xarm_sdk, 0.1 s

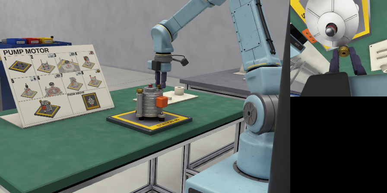R 508 -67 137, 0 0 -100, 98 -21 0, 24. Camera -304 899 382, 66 -71 -23, -73 -69 2
arm.set_servo_cartesian([508.2, -66.7, 137.3, -179.9, 0.2, 77.8])
arm.set_gripper_position(285)

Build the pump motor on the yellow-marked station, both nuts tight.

arm.set_servo_cartesian([511.2, -61.4, 137.3, -179.9, 0.2, 51.9])
arm.set_gripper_position(187)
